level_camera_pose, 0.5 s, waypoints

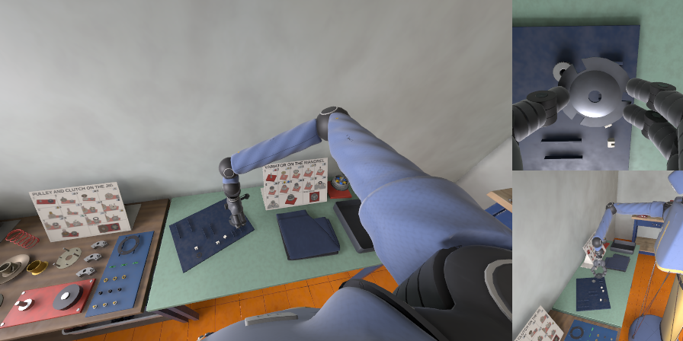R -109 840 499, 0 100 0, 48 0 -88, 58, tips 0 -41 176, 15 39 178, -15 39 178. Base. Camera 1734, 0 69 72, 100 0 0
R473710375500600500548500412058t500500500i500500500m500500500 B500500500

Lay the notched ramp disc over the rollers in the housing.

R521701383500600499540499408043t500509499i500493499m500493499
